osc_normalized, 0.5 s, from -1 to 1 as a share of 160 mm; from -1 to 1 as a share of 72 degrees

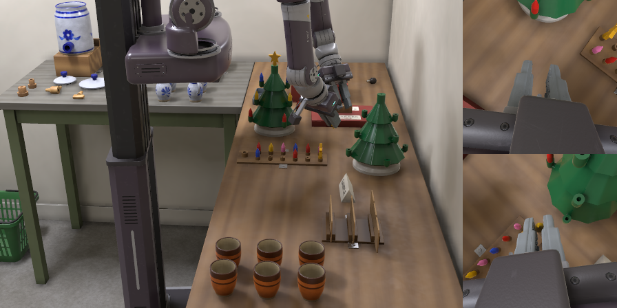R 427 -74 139, 45 45 -77, 71 -70 0, 11. L 486 104 117, 22 -60 -77, -94 -35 0, 20. Base. Camera 152 -1692 805, 0 91 -42, 100 -1 -3

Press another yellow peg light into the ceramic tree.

[0.339, -0.104, 0.043, 0.003, 0.003, -0.199, 0.99, 0.000, 0.000, 0.000, 0.000, 0.000, 0.000, 0.57, 0.000, 0.000, 0.000]
